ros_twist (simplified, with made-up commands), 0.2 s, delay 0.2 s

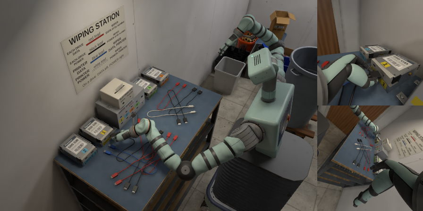R 420 -307 233, 16 -8 -98, 42 91 0, 81, tips 13 -10 103, 18 89 104, 3 90 105. L 690 479 49, 77 -8 -63, -13 -99 -4, 8, tips 13 -25 104, 13 -55 105, 5 -38 52. Base. Camera 35 1046 1132, 38 -58 -71, -84 -55 0

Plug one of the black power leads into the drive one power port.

right_twist: {linear: {x: 0.000, y: 0.000, z: 0.000}, angular: {x: 0.00, y: 0.00, z: 0.00}}
right_gripper: {position: 0.081}
right_thumb: {thumb_x: 0.000, thumb_y: 0.000, thumb_z: 0.000}
right_index: {index_x: 0.000, index_y: 0.000, index_z: 0.000}
right_middle: {middle_x: 0.000, middle_y: 0.000, middle_z: 0.000}
left_twist: {linear: {x: 0.004, y: 0.002, z: -0.002}, angular: {x: 0.00, y: 0.01, z: 0.25}}
left_gripper: {position: 0.000}
left_thumb: {thumb_x: 0.000, thumb_y: 0.000, thumb_z: 0.000}
left_index: {index_x: 0.000, index_y: 0.000, index_z: 0.000}
left_middle: {middle_x: 0.000, middle_y: 0.000, middle_z: 0.000}
cmd_vel: {linear: {x: 0.000, y: 0.000}, angular: {z: 0.00}}
